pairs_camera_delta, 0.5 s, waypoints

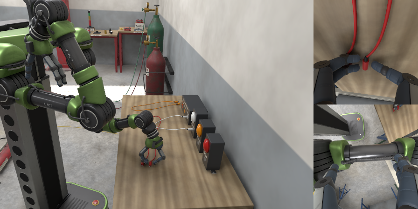R -396 -93 832, -5 89 44, 95 18 -27, 126, tips 0 -75 146, 12 74 147, -12 74 147. L -32 304 1208, -17 97 16, 98 18 -3, 23, tips 0 20 129, 12 -20 131, -12 -20 131. Base. Camera 1614, 5 -89 -44

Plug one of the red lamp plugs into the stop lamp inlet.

R: position x=+0 y=+0 z=+0 | L: position x=+0 y=+1 z=+1 rotation rx=+0.1 ry=-0.1 rz=+0.1 grip=-10 thumb thumb_x=+0 thumb_y=-5 thumb_z=+0 index index_x=+0 index_y=+5 index_z=+0 middle middle_x=+0 middle_y=+5 middle_z=+0 | base forward=+0 left=+0 turn_left=+0.0
